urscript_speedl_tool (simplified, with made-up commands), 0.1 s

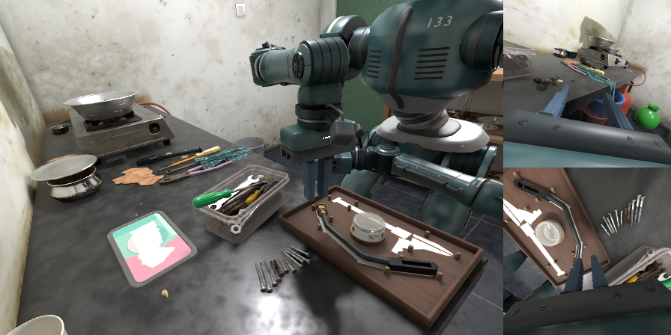R 91 243 383, -1 100 -1, -94 -1 -34, 15. L 121 299 658, -97 0 25, 25 -1 97, 62. Base. Camera 330, -4 44 90, 100 9 0

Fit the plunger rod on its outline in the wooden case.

right: speedl(in_tool([-0.229, 0.125, -0.083, -0.01, 0.02, 0.90]), a=5)
right: rq_move(199)
left: speedl(in_tool([0.000, 0.000, 0.000, 0.00, 0.00, 0.00]), a=5)
left: rq_move(112)
set_base([0.000, 0.000, 0.00])
